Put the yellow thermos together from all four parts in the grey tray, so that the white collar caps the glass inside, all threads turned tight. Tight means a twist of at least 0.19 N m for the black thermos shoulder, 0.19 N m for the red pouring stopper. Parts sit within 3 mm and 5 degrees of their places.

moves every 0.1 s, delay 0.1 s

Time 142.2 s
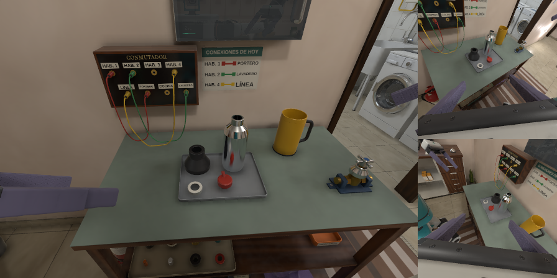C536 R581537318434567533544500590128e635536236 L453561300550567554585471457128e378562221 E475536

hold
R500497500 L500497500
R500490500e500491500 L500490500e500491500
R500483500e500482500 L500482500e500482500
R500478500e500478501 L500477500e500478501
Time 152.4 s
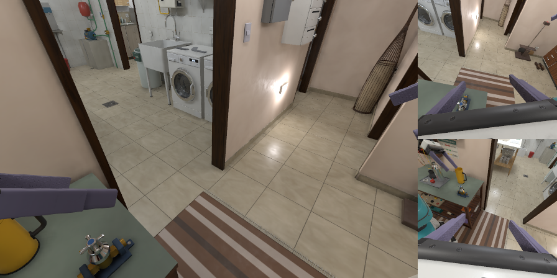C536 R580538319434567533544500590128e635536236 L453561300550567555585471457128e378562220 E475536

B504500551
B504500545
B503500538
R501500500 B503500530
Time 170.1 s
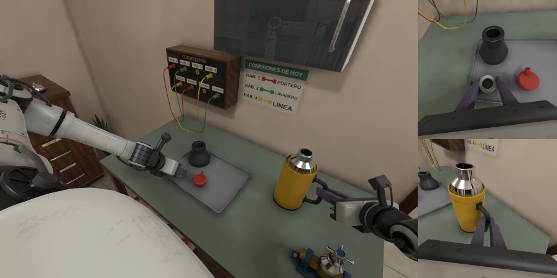C537 R590622345496557582600501505013e598574215 L470645388527580553589500455050e405538328 E548537

hold
L500497499
L502490499
L507477499500502500500
L513469496500503500500
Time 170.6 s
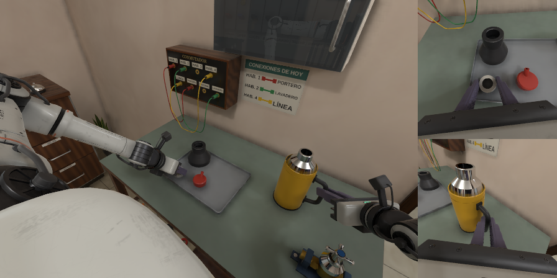C537 R590622345495557582600501505013e598574215 L471644387526581553589500455050e405536327 E548537

L522464494500504500500
L530463492500505500500
L537465490500506500500
L541469489500507499500
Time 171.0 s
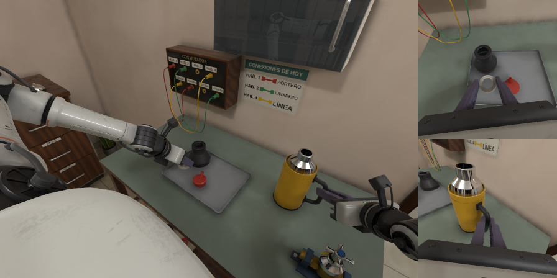C537 R590622345495557582600501505013e598574215 L480628385529581551586500450050e403532325 E548537

L544472487500508499500
L545472487500508500500
L545474487499507500500
L545475487499507500500
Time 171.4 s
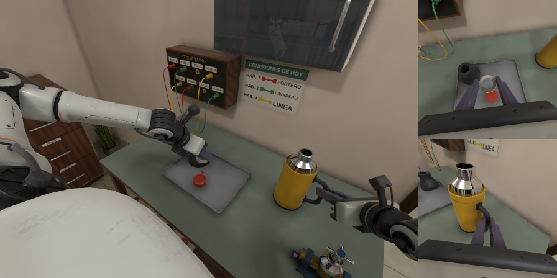C537 R590622345495557582600501505013e598574215 L499614379535581547580500440050e406537328 E548537

L546476487500508500500
L547477487500508499500e531523518
L547478487500507499500e535520518
L547478487501507500500e539520517
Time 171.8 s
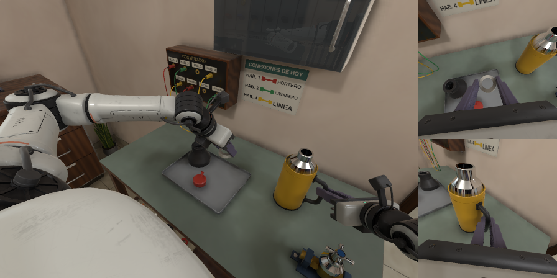C537 R590622345495557582600501505013e598574215 L520604373540581542572500431050e418548336 E548537

L548479486501507500500e544517516
L548480486500507499500
L548481486500507499500
L548482486500508499500
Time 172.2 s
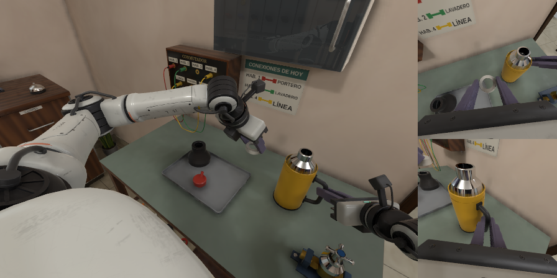C537 R590622345495557582600501505013e598574215 L541594367545581538565500424050e437555343 E548537

L549485486500508500500
L548488486500507500500
L543492487500505499500
L536496489501504499500
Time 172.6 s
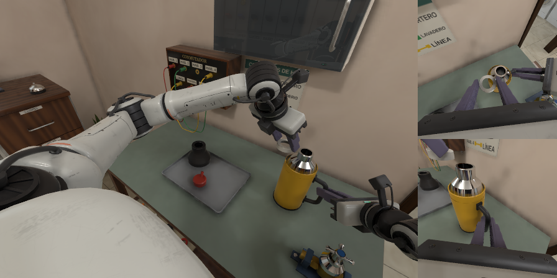C537 R590622345495557582600501505013e598574215 L562587361549581532555500417050e459557345 E548537

L525500493501503499500
L515502495
L507502498500501499500
hold
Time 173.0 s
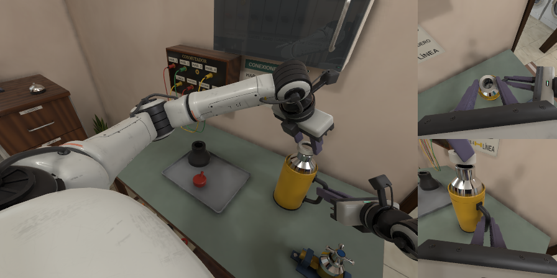C537 R590622345495557582600501505013e598574215 L574587357550581530552500414050e470557344 E548537

hold
hold
L499501500
L499503500501500500500
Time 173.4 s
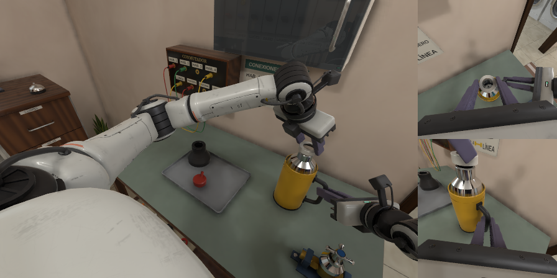C537 R590622345495557582600501505013e598574215 L575587357551581530551500414050e470558344 E548537

L499505500
L500507500
L500508500
L500508500
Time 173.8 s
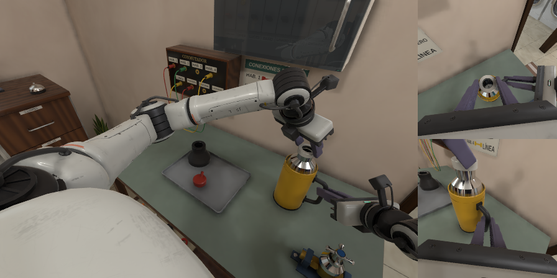C537 R590622345495557582600501505013e598574215 L575590357551580531551500414050e469559344 E548537

L500506500
L500504500
hold
hold
L499502500500500500528
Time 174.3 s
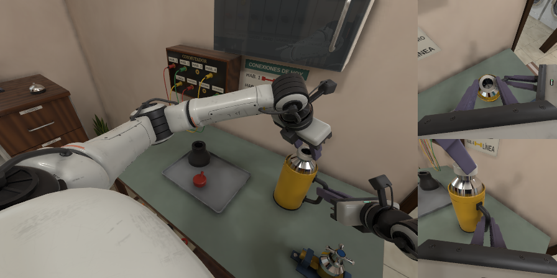C537 R590622345495557582600501505013e598574215 L575592357551580531551500414050e469560344 E548537

hold
hold
hold
hold
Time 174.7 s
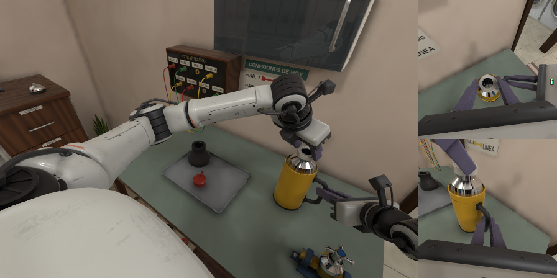C537 R590622345495557582600501505013e598574215 L574592357551580530551500414066e468560344 E548537

L501499500
L499496501
L497492502500499501500
L490487507499497501500
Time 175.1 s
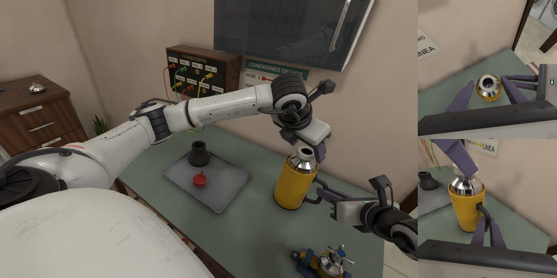C537 R590622345495557582600501505013e598574215 L574592357551580531551500414078e468560344 E548537

L481483512498493502500
L470483519497488504500
L461488526496482506500
L455497529494478507500
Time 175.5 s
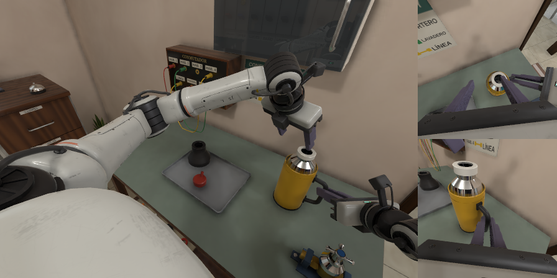C537 R590622345495557582600501505013e598574215 L566585362545583534560500420078e466556345 E548537

L452505530493476507500
L450512530492474506500
L451516529491474506500
L452518528491474505500
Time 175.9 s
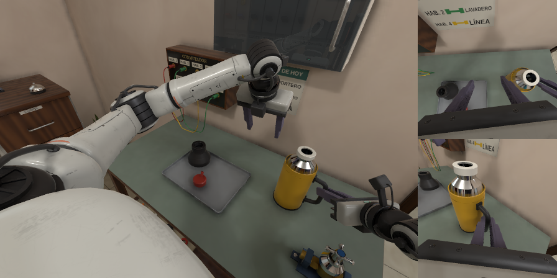C537 R590622345495557582600501505013e598574215 L542587377521591536587499451078e459553346 E548537

L453519527491474504500
L454521526490474503500
L455523525490474502500
L456523525490474501500
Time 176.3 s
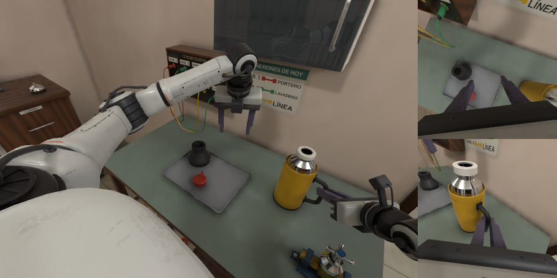C537 R590622345495557582600501505013e598574215 L521596389503597526599500490078e453554346 E548537

L457524524490475500500
L459526524491475499500
L460528523491475498500
L464529521492477497500
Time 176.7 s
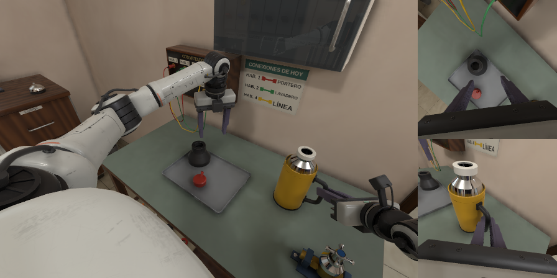C537 R590622345495557582600501505013e598574215 L505606399497599512597500524078e449555345 E548537

L471527518494481497500
L479522513496486498500
L487515508498492499500
L493509505500497500500
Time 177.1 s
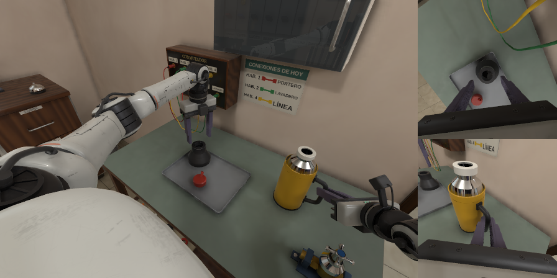C537 R590622345495557582600501505013e598574215 L491619407500600500585501553078e449557345 E548537

hold
hold
hold
L500504501
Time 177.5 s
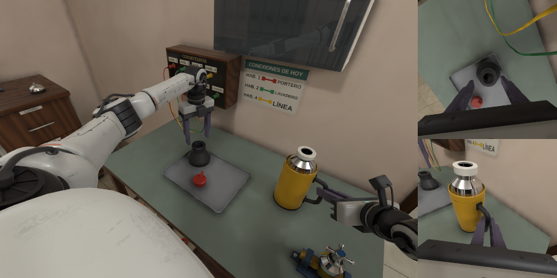C537 R590622345495557582600501505013e598574215 L490620408500600500584500554078e449557345 E548537

L501509501
L502516501501500500500
L502522502
L501523501
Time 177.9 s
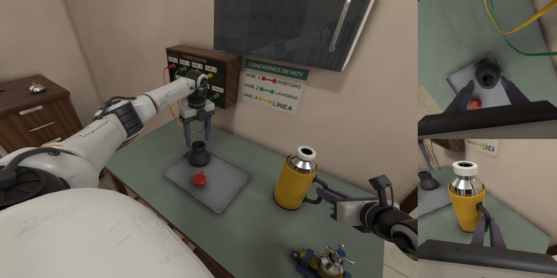C537 R590622345495557582600501505013e598574215 L490624408499600501584500554078e449559345 E548537

L500519500500500500460
L500513500500500500460
L500507500500500500460
hold
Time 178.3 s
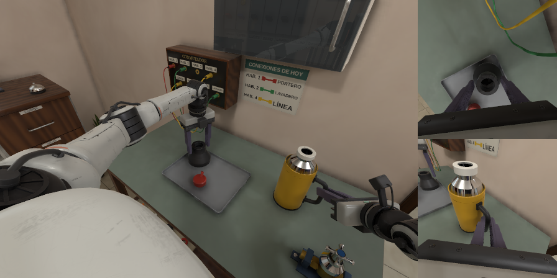C537 R590622345495557582600501505013e598574215 L490633408499600501584500554077e451561344 E548537

L500501500500500500460
L500500500500500500490
L500500500500500500490
L500500500500500500490
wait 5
L500494500
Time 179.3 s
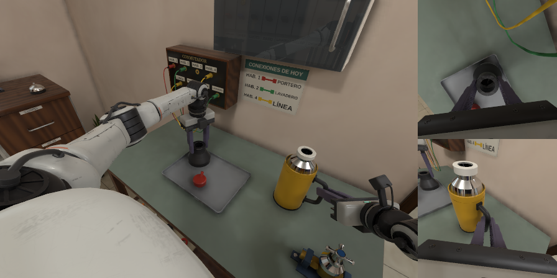C537 R590622345495557582600501505013e598574215 L490633408499600501584500554059e451562344 E548537

L501486499500499500500
L502475495501498499500
L503465491500496499500
L506459484499493500500
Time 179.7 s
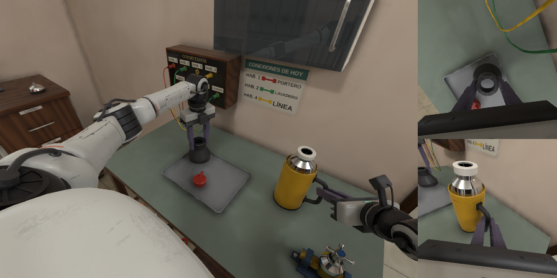C537 R590622345495557582600501505013e598574215 L491625407500600502583499556059e448560344 E548537

L510457477499491500500
L514460471499489500500
L518463467499487500500
L522466464499487500500
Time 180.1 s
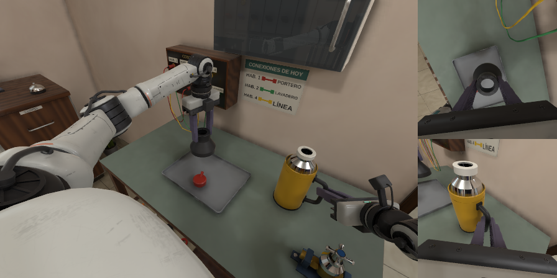C537 R590622345495557582600501505013e598574215 L496607396500600501573499568059e443556344 E548537

L525468464499487500500e503486503
L529470464499487500500e507482504
L531472465499487499500e512480505
L535475467498487499500e518479505
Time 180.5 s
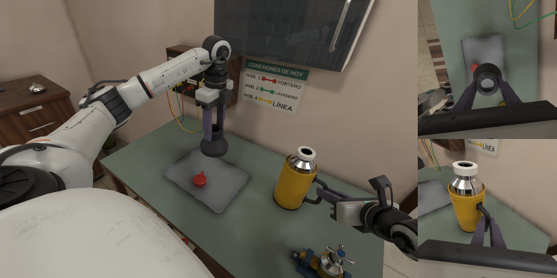C537 R590622345495557582600501505013e598574215 L507593380500600502558499581059e444550346 E548537

L538476469498487499500e524476505
L541477471499487500500e528475504
Re500501499 L543478474500487500500e532474501
L545480477500487500500e534472498
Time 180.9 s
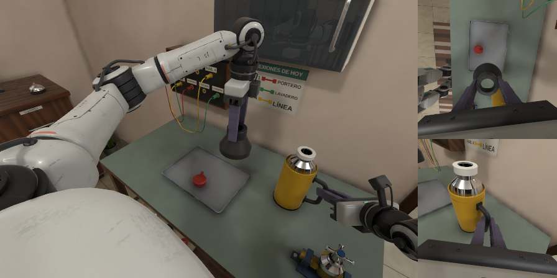C537 R590622345495557582600501505013e598574215 L525583367500600500541500591059e454540347 E548537

L546482480500487499500e537471495
L548484484500487499500e542477492
L550486487500487499500e546479488
L552490490500487499500e549484484
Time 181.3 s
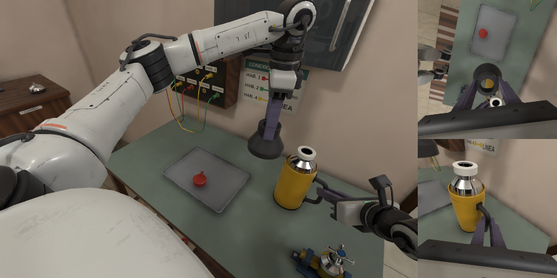C537 R590622345496557582600500505013e598574215 L545575358500600500521500598059e472528345 E548537

L551492494501488499500e551488479
L546497498501490499500e548495477
L539501500501492499500e543499476
L527504501501495500500e533501479
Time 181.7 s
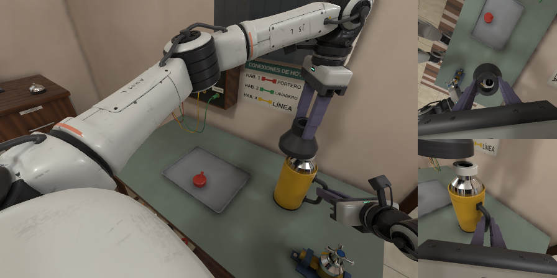C537 R590622345495557582600501505013e597574215 L564573356500600500505500600059e494523336 E548537

L516504502501498500500e522500485
L507503502
L502501501500500500500
hold
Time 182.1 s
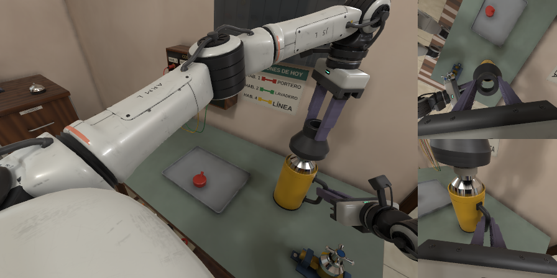C537 R590622345495557582600501505013e598574215 L573574356500600500500500600059e505523329 E548537

hold
hold
hold
L499502500
L499506500
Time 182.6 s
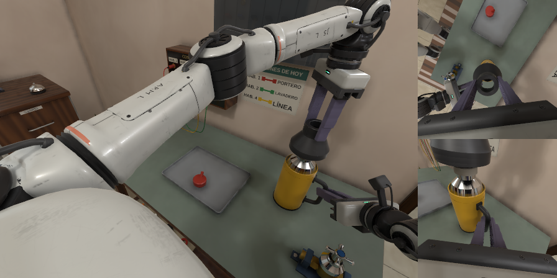C537 R590622345495557582600501505013e598574215 L573574356499600500500500600059e505523329 E548537

L500513501
L500520500
L500524500
L500524500
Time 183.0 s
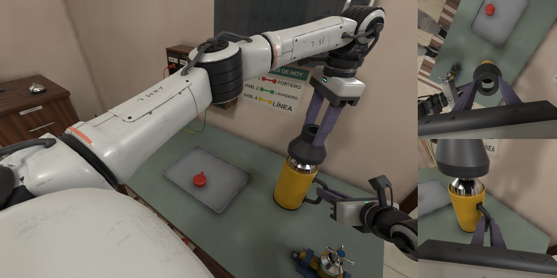C537 R590622345495557582600501505013e598574215 L573580356499600500500500600059e504526330 E548537

L500520500
L500514500
L500510500
L500507500
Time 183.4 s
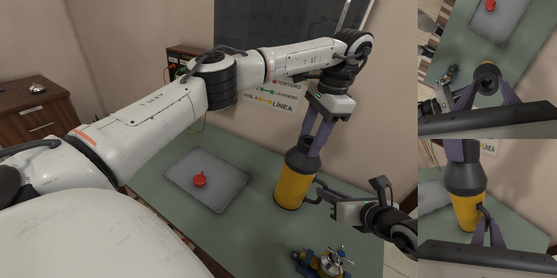C537 R590622345495557582600501505013e598574215 L573588356499600500500500600059e503531332 E548537

L500505500
L500504500
hold
hold
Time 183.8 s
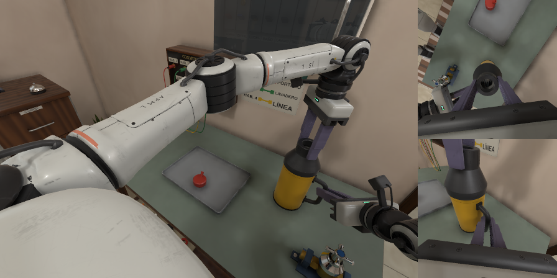C537 R590622345495557582600500505013e598574215 L573591356499600500500500600059e503532333 E548537

L500503500500522500500
L500503500500544500500
L500503500499552500500
L500503500499552500500
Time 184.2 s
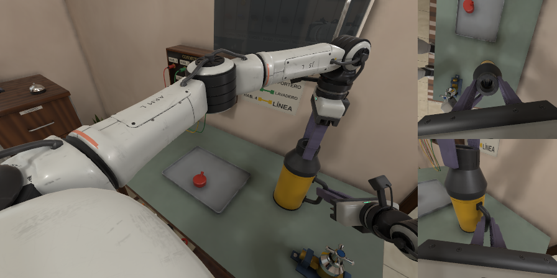C537 R590622345495557582600500505013e598574215 L573591357499600500542500591059e503532333 E548537

L499503499499552500500
L499503499499553500500
L499503499499553500500
L499503499499552501500
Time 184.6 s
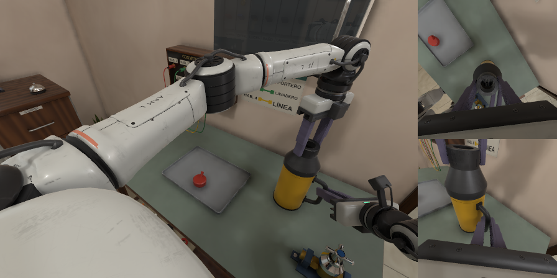C537 R590622345496557582600500505013e598574215 L573591357500600501594500534059e502532333 E548537

L499503499499552501500
L499503499499553501500
L498503499499553501500
L498503499499552501500
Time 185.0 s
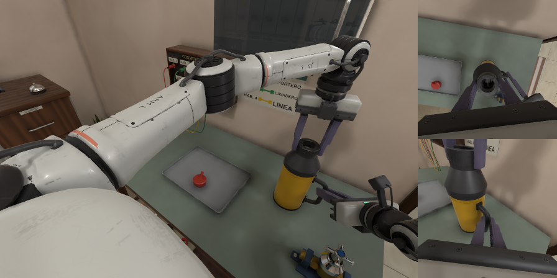C537 R590622345495557582600500505013e598574215 L573591357500600501590500456059e502532333 E548537

L498503499499552502500
L498503499499552502500
L498503499499552501500
L497503500499553501500
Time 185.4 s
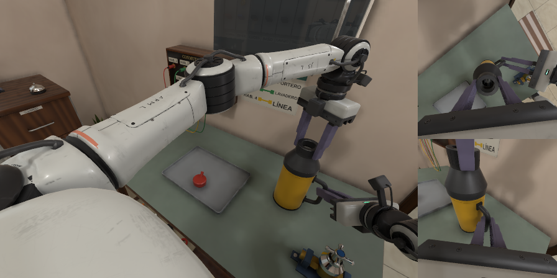C537 R590622345495557582600500505013e598574215 L573591357500600500532500405059e502532333 E548537

L498503500499553501500
L498503500499552502500
L498503500500552502500
L497503500500552501500
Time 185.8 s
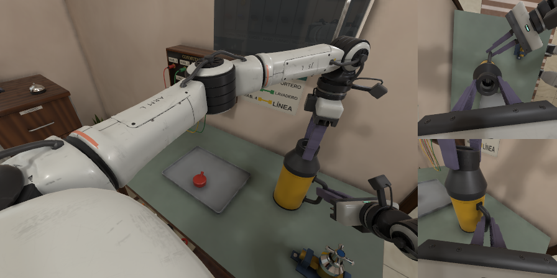C537 R590622345495557582600500505013e598574215 L574591356500600500454500411059e503532333 E548537

L497503501499552501500
L498503501499552501500
L498503501500552501500
L498503501500553501500
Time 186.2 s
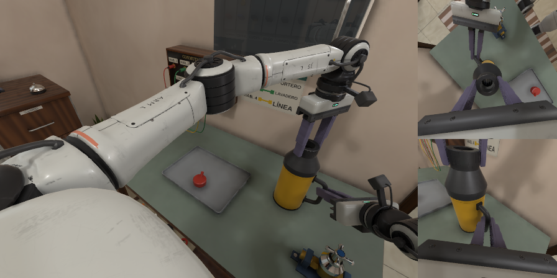C537 R590622345495557582600500505013e598574215 L573591356500600500404500470059e502532333 E548537

L498503501500552501500
L499503501500552501500
L499503501500552501500
L499503501500550501500
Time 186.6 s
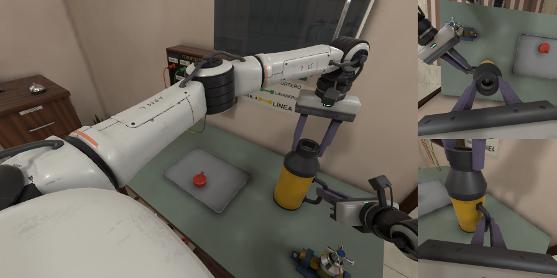C537 R590622345495557582600501505013e598574215 L573592356500600500412500548059e502533333 E548537

L499503501500542501500
L499503501500530501513
L499503501500518501500
L499503501500508501500
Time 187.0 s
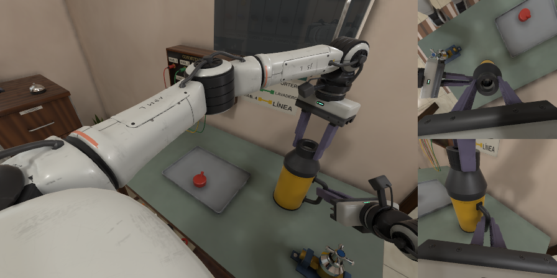C537 R590622345495557582600501505013e598574215 L573592356500600500450500587059e502533333 E548537

L499503501500503501500
L500502500
hold
hold
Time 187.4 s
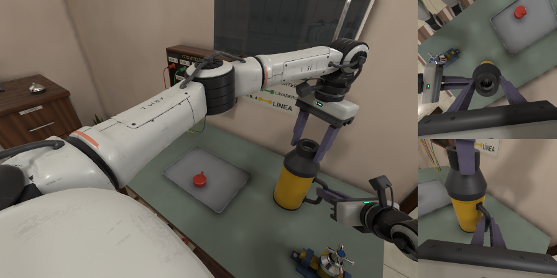C537 R590622345495557582600501505013e598574215 L573592356499600500455500589072e502533333 E548537

hold
hold
L500500500500478500500
L500500500500455500500
L500500500500448500500
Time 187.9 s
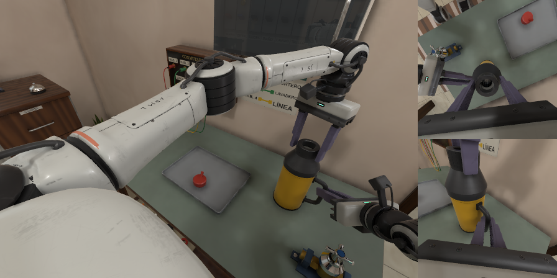C537 R590622345495557582600501505013e598574215 L573592356499600500443500582072e502533333 E548537

L500500500500448500500
L500500500500448500500
L500500500500448500500
L500500500501448500500
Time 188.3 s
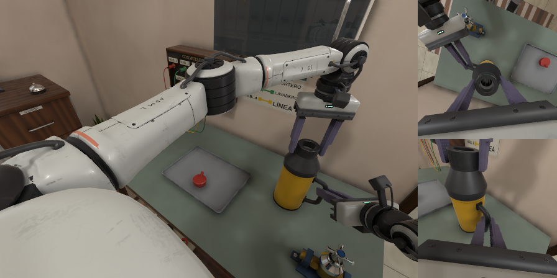C537 R590622345495557582600501505013e598574215 L573592356499600500401499516072e503533333 E548537

L500500500501448500500
L500499500500448500500
L500499500500448500500
L501500499500448500500
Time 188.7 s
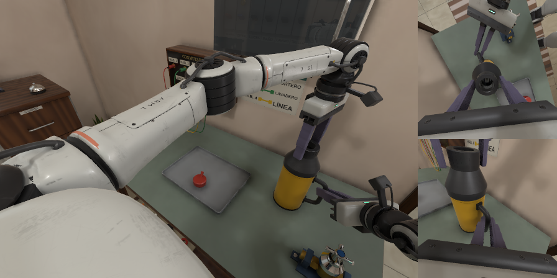C537 R590622345495557582600501505013e598574215 L573592356499600500427499432072e502533333 E548537

L501500500500448500500
L500500500500448500500
L500500500501448500500
L500500500501448500500
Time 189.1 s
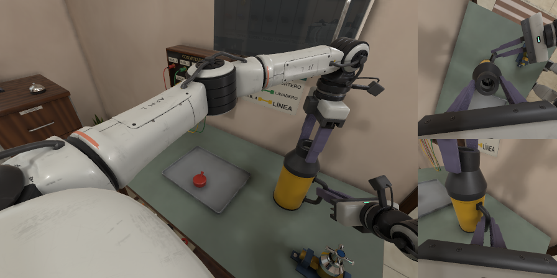C537 R590622345495557582600501505013e598574215 L573592356499600499498499400072e503533332 E548537

L500499500500448500500
L500499500500448500500
L500500500500448500500
L500500500501448501500
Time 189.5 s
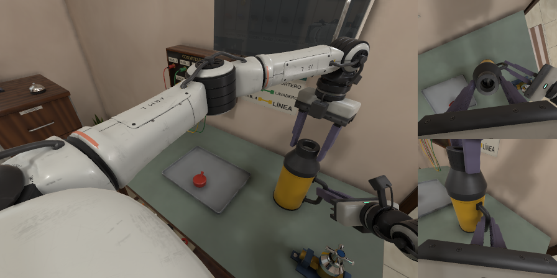C537 R590622345495557582600501505013e598574215 L573592356500600500570500429072e503533333 E548537

L500500500501448501500
L500500500500448500500
L500500500500448500500
L500500500501448500500
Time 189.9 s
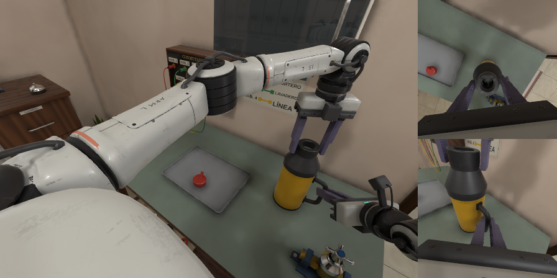C537 R590622345495557582600501505013e598574215 L573592356499600500600501501072e503533332 E548537

L500500500501448500500
L500499500500448500500
L500499500500448500500
L500500500500448500500
